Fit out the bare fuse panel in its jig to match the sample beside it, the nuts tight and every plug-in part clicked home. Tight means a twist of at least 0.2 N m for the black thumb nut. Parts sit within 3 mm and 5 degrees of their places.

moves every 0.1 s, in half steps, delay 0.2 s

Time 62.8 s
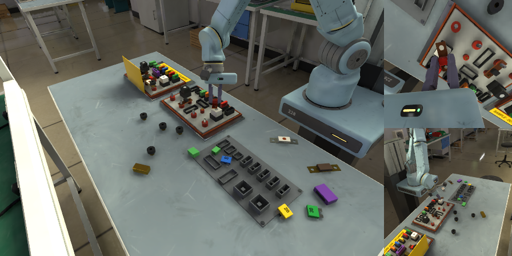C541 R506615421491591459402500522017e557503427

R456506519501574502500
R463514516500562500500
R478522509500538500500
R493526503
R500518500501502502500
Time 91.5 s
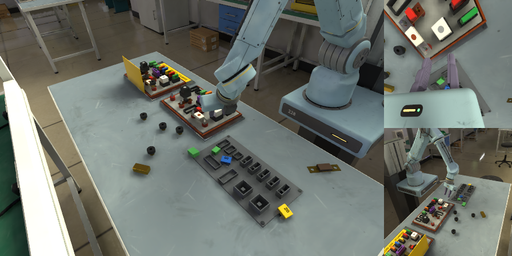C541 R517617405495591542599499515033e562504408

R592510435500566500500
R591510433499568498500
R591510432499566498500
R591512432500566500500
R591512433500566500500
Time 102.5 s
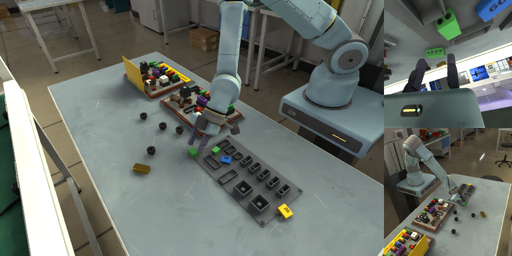C541 R494630376458579456553482417044e535523442

R498500505500500500466
hold
R500500500
hold
hold
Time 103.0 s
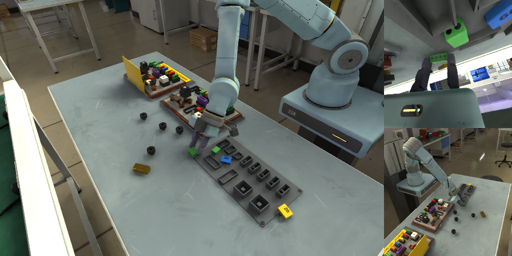C541 R493632377459580455553481417033e533525443

hold
R500484500
R500464500
R502450499
R501444502
R498444512505504496500
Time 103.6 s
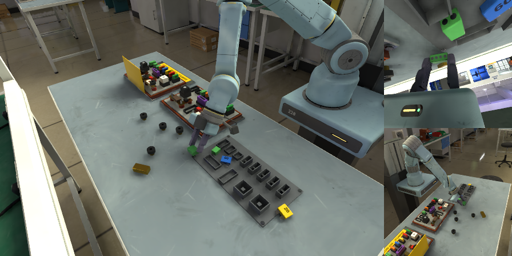C541 R493628377459579455553481417033e536522443

R497450525507510491500
R497468538508518484500
R496488552510524478500
R495496556511526476500
R496496569513530469500e531484435
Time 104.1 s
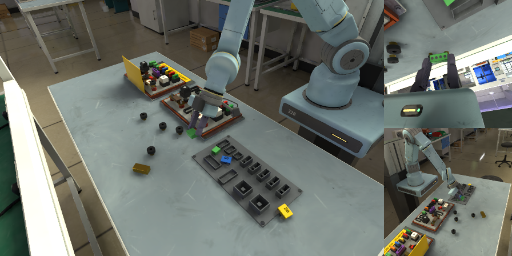C541 R493615382462584462545481413033e550508435

R494498583514536461500e513496453
R495502596514542457500e497508471
R496504599513544453500
R496502599508542451500
R496502599503542451500
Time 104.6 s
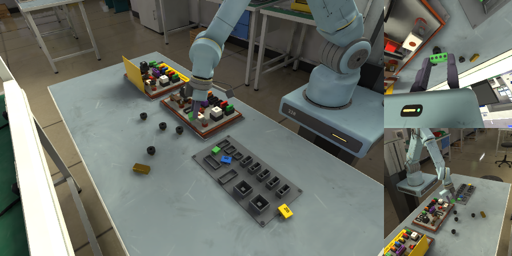C541 R492615402482597481509482402033e556504422

R496500599499542451500
R496500595494540450500
R496500593491538452500
R496498593487538453500
R495496591482540453500
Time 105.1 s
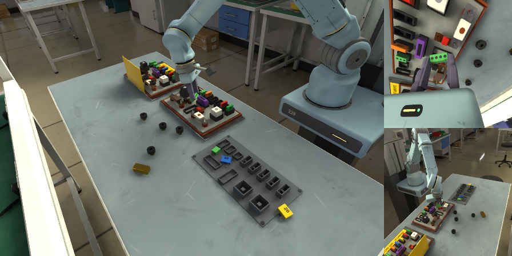C541 R491614429520596482464490407033e544514428

R495496591477538455500
R494498589474538459500
R493500587471536462500
R493514577472532469500
R493536555478522479500
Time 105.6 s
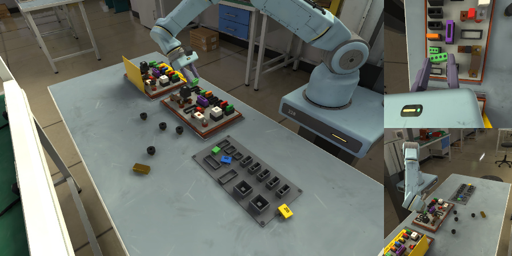C541 R490612453546576454431498428033e531530450

R495544530486514488500
R498540512
R502526504
hold
R500502500
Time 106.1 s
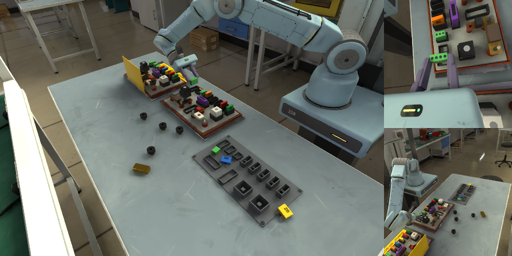C541 R488620466547558433418500442033e526547468

hold
hold
R499506498497500499500
R499512498
R500518500498500501500
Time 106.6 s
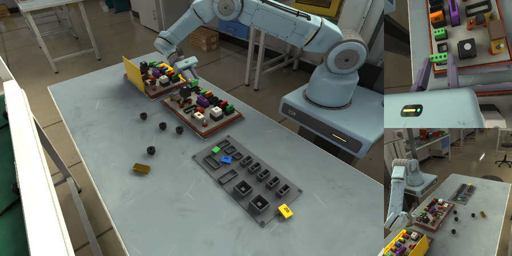C541 R488621466547558434418500442033e526548468

R500520500
R500522500
R502526499
R500522500
R500514500
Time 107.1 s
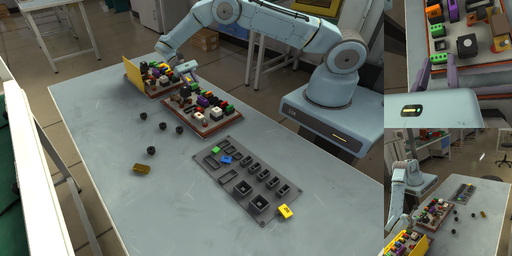C541 R488625466547557433418500442033e524552468

R500504500
R500500500
R500498500
hold
hold
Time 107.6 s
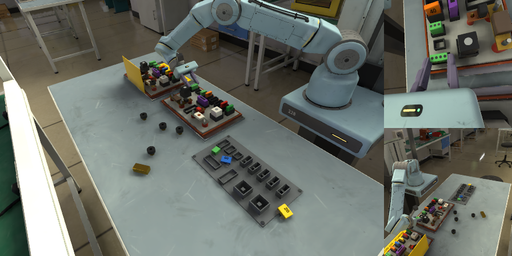C541 R488626466547557433418499442033e524552468

R502500499500500500510
R502500499500500500507
R501502497
R499498498
R499484498
R499466498500498500500
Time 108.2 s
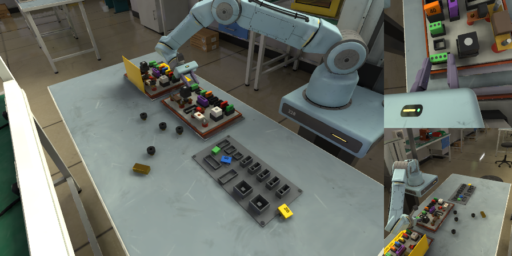C541 R488626466547558433418499442033e524552468

R500450494503496501500
R496446484506490504500
R490458461514474513500
R485476439523458523500
R480494422528448530500
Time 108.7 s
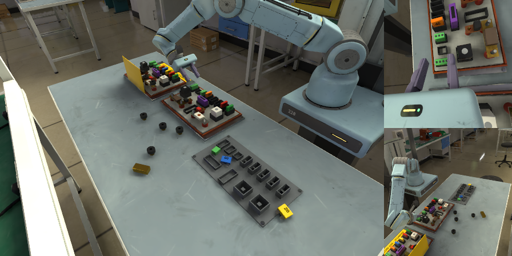C541 R488617464549560436421499439040e526545466

R477506421525446535518
R472512418523444538500
R472512418519446540500
R471512415513446542500
R471512415510444544500
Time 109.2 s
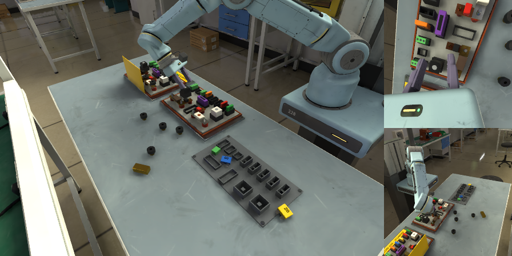C541 R482615444548584476458498409048e528533441

R470512413506444545500
R469510411500446546500
R468508409494446544500
R468508407490444543500
R469510405486444543500
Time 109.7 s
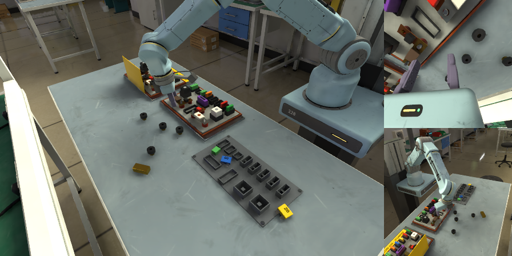C541 R474619420514599500510499401058e535524423

R470506404480446541500
R472508403477446538500
R473508405473446535500
R474508402468444533500
R477506403465446530500
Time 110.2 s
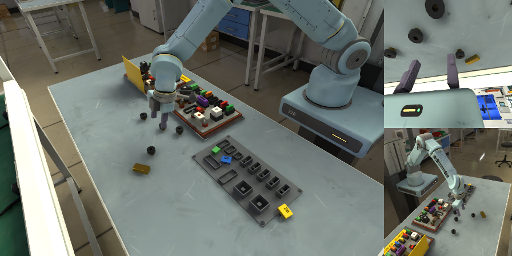C541 R465621394479596483560499420058e538522422

R478508412464450524500
R480510422468456518500
R486516452478472509500
R495520478486486504500
R498514494
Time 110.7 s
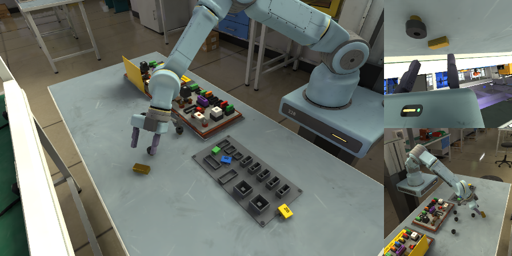C541 R459623368475579445591500458058e526538438

R498506501496500502500
hold
hold
R499514503502498499500
R500524504502496499500
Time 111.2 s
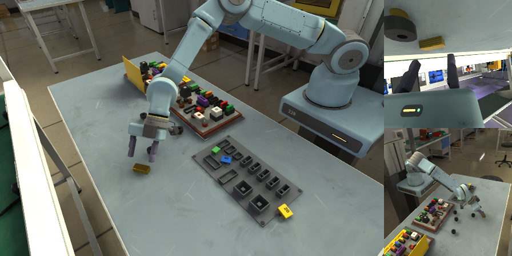C541 R459626365476575438593500464058e523544442

R499528503501496497500
R499528503
R500526500500498500500
R498518501501500502460
R496510502500500500460
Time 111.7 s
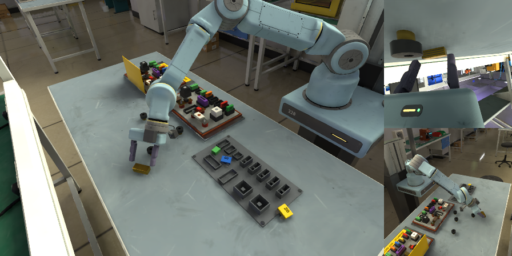C541 R458632366479576438594499467058e521549442

R494504502500500500460
R496500502500500500460
R498500501500500500490
R500500500500500500490
R500500500500500500490
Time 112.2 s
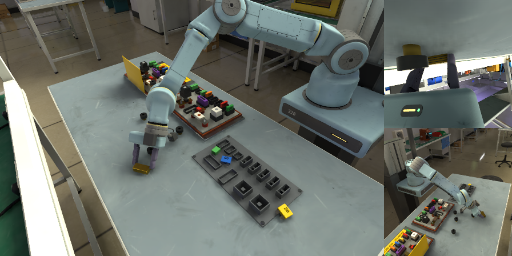C541 R458634366479576438594500467047e520551442

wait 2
R500482500
R502464504502502499500
R505454517511516495500
R510458535520530491500
R514468548528542484500
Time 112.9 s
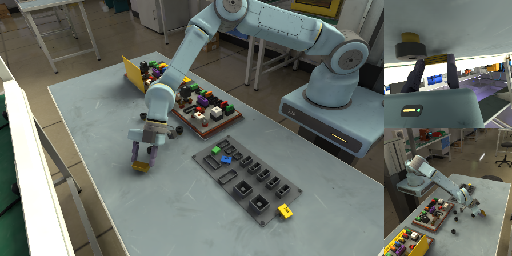C541 R458630366478576439594499466047e521548442

R517484560533552480500
R518492564533556475500
R522492569531560472500
R523492571529562466500
R526490567526562463500
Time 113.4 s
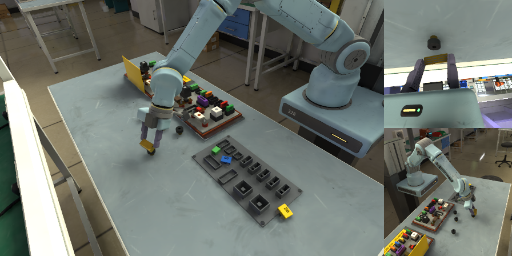C541 R462624380474592470572498431047e534527423

R528492566520560461500
R530492566516560456500
R529492564509560455500
R529492559506560456500
R529492559500560454500
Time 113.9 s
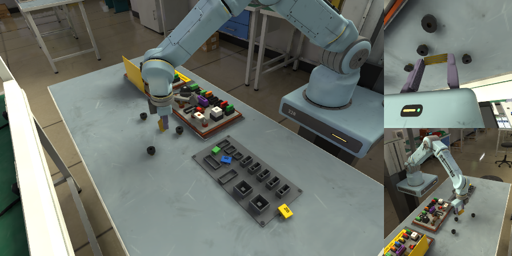C541 R469621398500600499522499402047e537526411

R528490557494560455500
R528490557488562457500
R527490554485562459500
R525490550478560459500
R524490551474558463500
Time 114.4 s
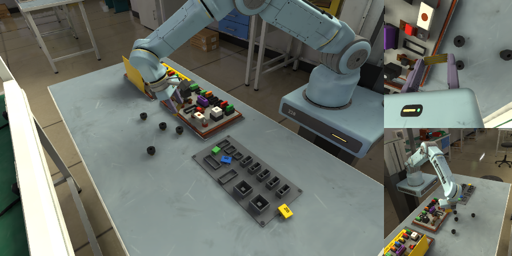C541 R477618414537592486465500406047e530532421

R520496548473556468500
R517506541474548474500
R511518526483532485500
R503526512493514494500
R501522502
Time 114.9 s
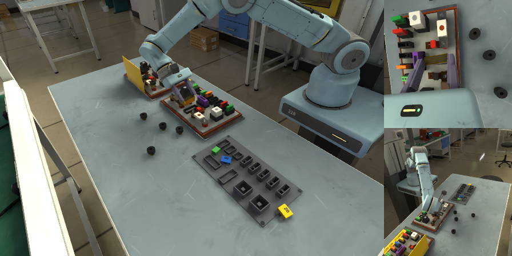C541 R483617427545570445422500437047e527536440

hold
hold
hold
R499504498498502501500
R497510497496502502500
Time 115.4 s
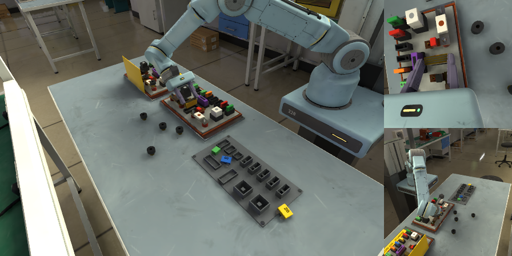C541 R484621429544567440419501442047e525538442

R497516497
R499520498
R502524499
R500522500
R500518500
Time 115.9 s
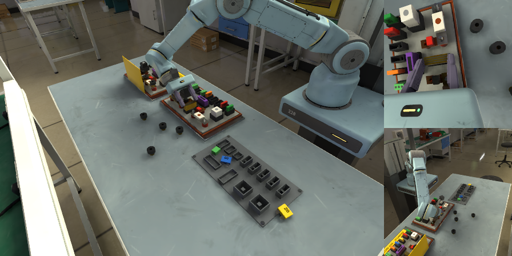C541 R483624428543566438418499443047e524540443

hold
R500500500
R500494500
hold
hold
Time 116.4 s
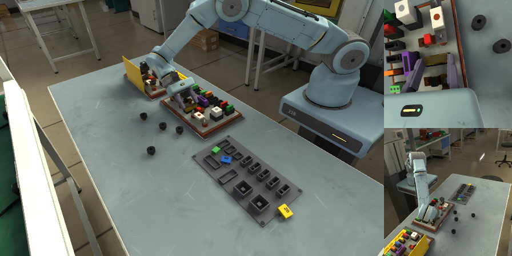C541 R483626428543566438418500443047e524542443

hold
R499496498500500500512
hold
R497500497
R495500498
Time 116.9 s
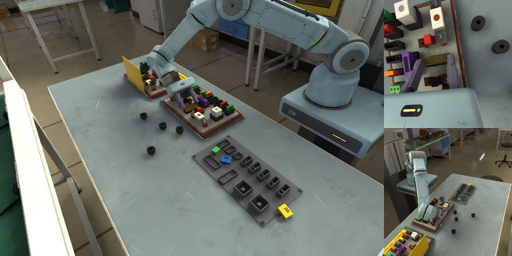C541 R483625428542567438418498443052e524541442

R498484496499500498500
R501466493499504498500
R513462475500522500500
R525468451500542500500
R531480435500554500500
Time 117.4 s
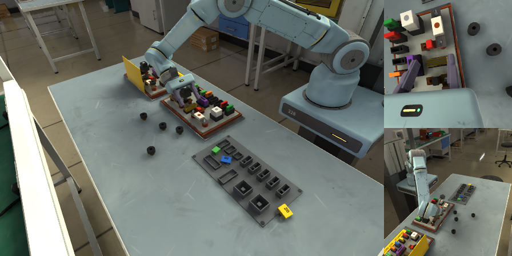C541 R483621426540566437416499446059e525539442

R533496430502562499469e550430464
R534506431502562499500e549436484
R533506439500558500500e543448480
R531506439500554500500
R530506442502552499500
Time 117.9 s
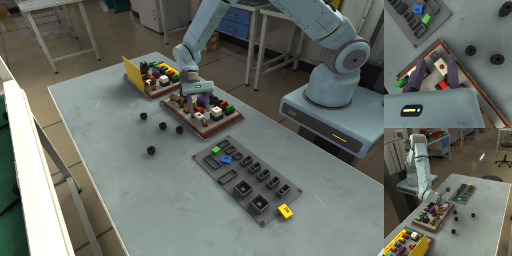C541 R492618408503567425400500496037e537520433

R528508447501550497500
R527508450499550498500e537482424
R527508450500550500500e541488402
R527508450501548502500e543492410
R526510452500548500500
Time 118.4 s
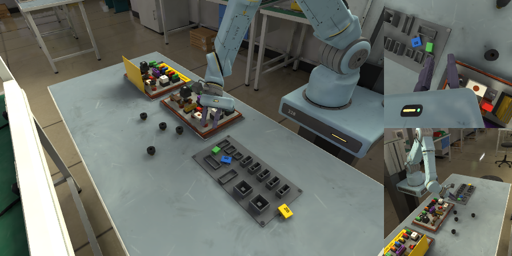C541 R500620393468567433410501544028e548512419

R521516463500538500500
R512522477500524500500
R504520490
hold
R500500500501500502500
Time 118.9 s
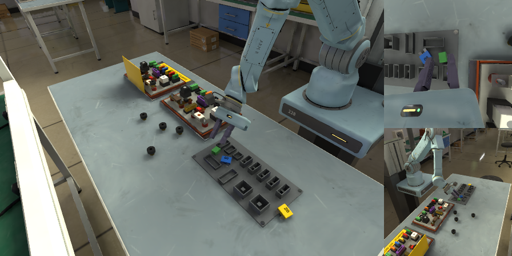C541 R505625384449568448429501571028e556512399

hold
hold
R499510498
R501524497502500499500
R503532497
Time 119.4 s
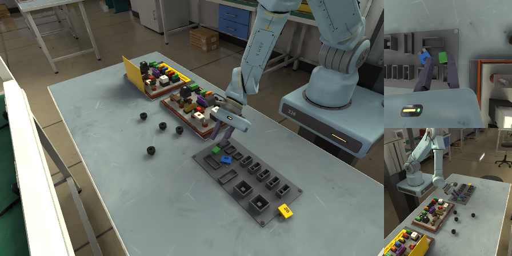C541 R505625384448567448430500571028e556513398

R502528499500500500472
R502520499
R505508496
hold
hold
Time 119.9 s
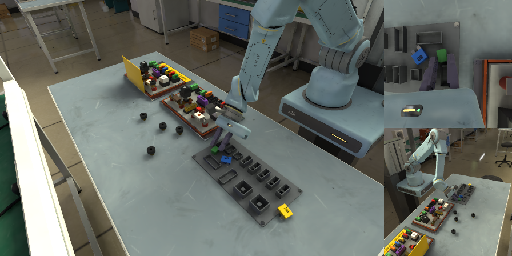C541 R506632383448568448430500571018e552519394

hold
R500484500
R500464500
R500448500
R500442500
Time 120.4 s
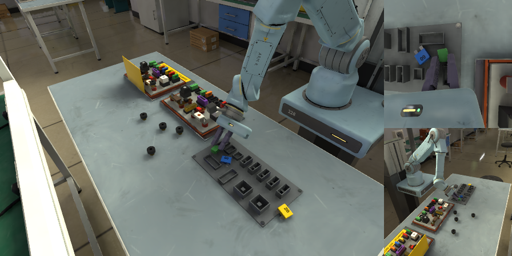C541 R506629383448568448430500571017e553518394

R500438500
R500440500502498499500
R501448508505484496500e527458558
R501458517508468492500e507464584
R500476526512460493500e492478588
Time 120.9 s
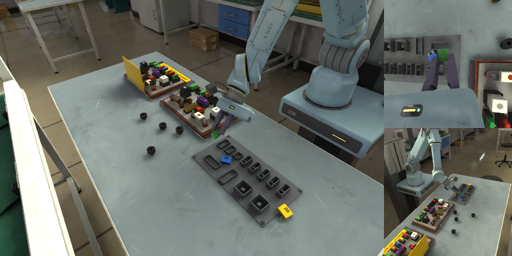C541 R506614382450569448428500569017e565505402

R499492524512460493500e480492576
R499500524512460493500e476500562
R500502526513460495500e479504543
R501502528513458495500
R501504528516452496500
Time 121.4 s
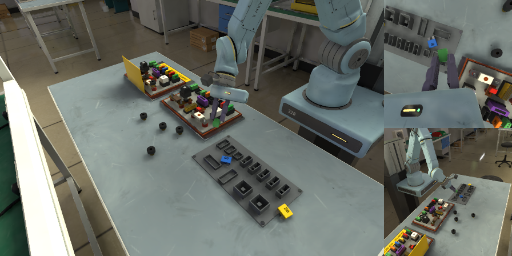C541 R506609389475577442408499539017e563500423

R499506533518452497500
R498506538521446498500
R499508544523436499500
R499508548525430503500
R496508554525426509500
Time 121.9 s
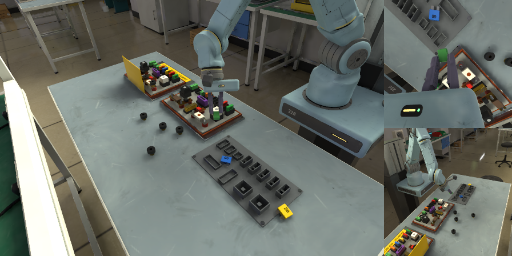C541 R506610398503587451400499492017e558502426

R495508554524424511500
R492506553523422514500
R492506553520422517500
R491506551517422521500
R489506552515422524500
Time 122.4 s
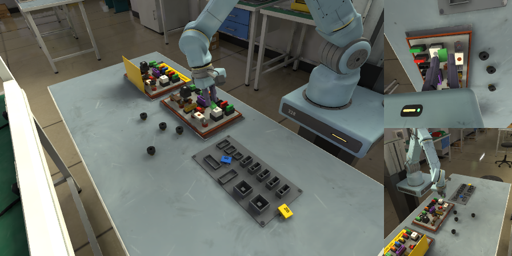C541 R505612413518596481430499428017e554505425

R489506550511422526500
R488504549507422527500
R487504547503422527500
R487504547500424526500
R488504544495428524500
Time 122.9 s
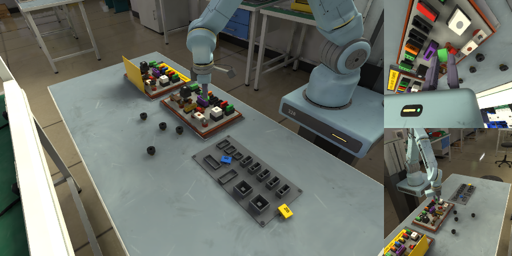C541 R502613427501600499498499400017e557503429

R490502539492432523500
R491502534491440519500
R491502530490444517500
R493502529487446514500
R495502530486448513500
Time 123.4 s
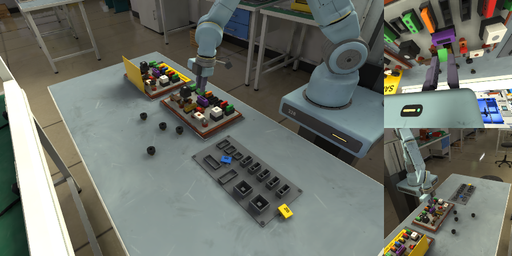C541 R498614438483598488559500419017e559501448

R495502528485450511500
R495504530482444510500
R495504535480434509500
R496502541476428506500
R498502542473426503500
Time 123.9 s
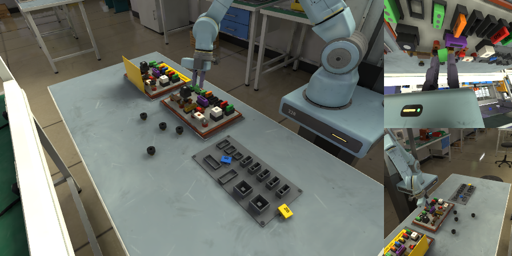C541 R497615446485592465592500461017e560508476

R500504541473426498500
R500506541474430496500
R499508539478432494500
R501514539479438491500
R502520530483448490500
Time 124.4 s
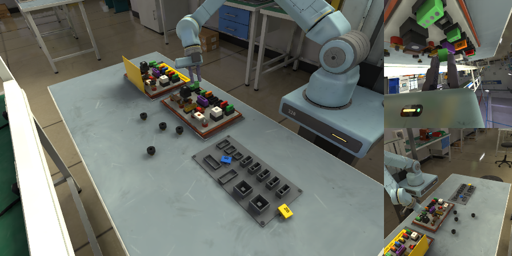C541 R497616458517581443596500529017e557530501

R501528519491468493500
R500528506498486496500
R500518500
hold
hold
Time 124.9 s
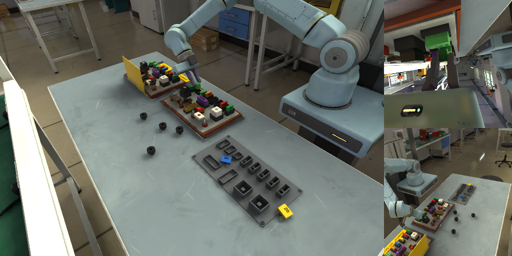C541 R497621464540573445582499558017e548545503

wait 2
R503504501498500501500
R504510500
R504516500
R502520499
R500522500
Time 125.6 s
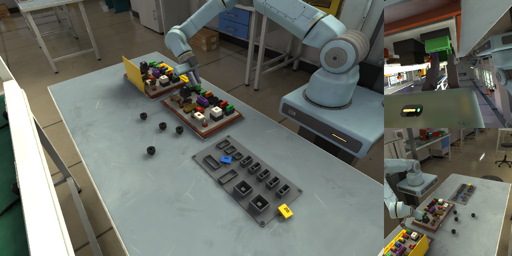C541 R497623464540573444582500558017e547546503

R500524500
R500522500
R500514500
R500504500
R500498500
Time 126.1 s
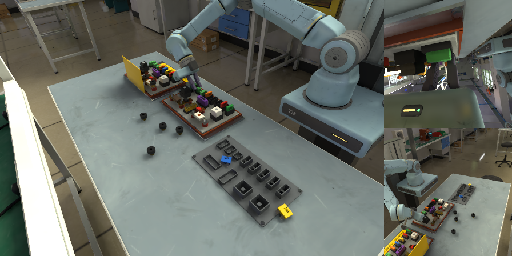C541 R497627464540572443582500558017e547549504

hold
hold
R502500499500500500512
hold
R505500502
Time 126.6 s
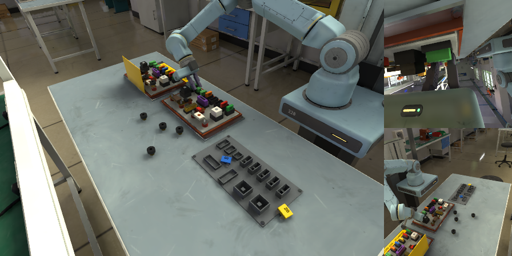C541 R497627464539573444582500558017e547548503

R506498504
R503482503
R501466497e512484502
R505456481503504501500
R508454462506512504500
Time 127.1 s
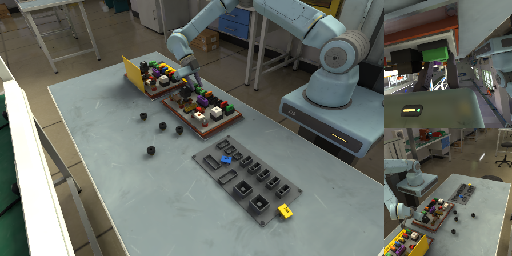C541 R498625464540573444582500558029e548547504

R511466433512518508500
R516484415517524510500
R518494403517528510500
R517498402519528509504
R517500402521528509500
